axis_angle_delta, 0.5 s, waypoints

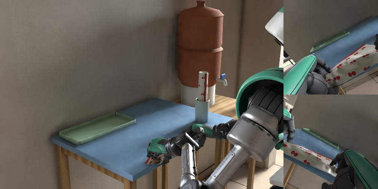R 503 -65 5, 51 23 -83, 85 2 53, 29, tips 15 16 124, 15 76 125, 6 44 74, -10 40 66, -21 39 60. L 514 98 6, 36 -23 -90, -93 -2 -37, 19, tips 15 -23 124, 15 -70 125, 7 -43 74, -10 -41 66, -21 -40 59. Base. Camera -282 1044 665, 65 -70 -31, -73 -68 -1

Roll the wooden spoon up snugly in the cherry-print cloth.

right position: 0.2 0.0 0.4; rotation: 0.02 -1.00 -0.01 4.3; gripper: 1.8; thumb: 0.0 0.6 0.0; index: 0.0 -0.9 0.0; middle: 0.0 0.0 0.0; ring: 0.0 0.0 -0.1; little: 0.0 0.0 0.0
left position: 0.4 0.0 0.7; rotation: -0.02 1.00 0.00 11.7; gripper: 0.0; thumb: 0.0 -0.6 -0.1; index: 0.1 0.7 -0.1; middle: 0.0 0.0 -0.3; ring: 0.0 0.0 -0.3; little: 0.0 0.0 -0.3
